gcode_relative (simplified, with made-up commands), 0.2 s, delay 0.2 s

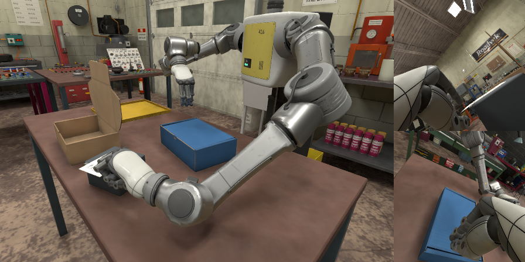R 447 52 151, -5 0 -100, 5 100 0, 0, tips 17 42 134, 25 53 135, 7 54 135, -11 56 132. L 753 375 82, 56 -62 -55, -36 41 -84, 13, tips 15 -30 134, 17 -71 135, 7 -47 80, -11 -43 71. Base. Camera 714 874 383, -32 -87 -38, -94 34 1

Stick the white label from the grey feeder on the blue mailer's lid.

T2 G91 G1 X5.4 Y-6.6 Z-0.9
